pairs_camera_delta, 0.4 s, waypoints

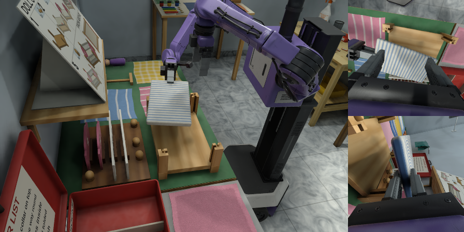R -16 -136 1130, 0 70 -71, 6 -71 -70, 23. L 94 -185 968, -6 77 64, 18 63 -75, 94. Base. Camera 793, 5 -77 -63

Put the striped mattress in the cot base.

R: position x=+20 y=+41 z=-24 rotation rx=+0.2 ry=-7.9 rz=-6.3 grip=-7 | L: position x=+0 y=+0 z=+0
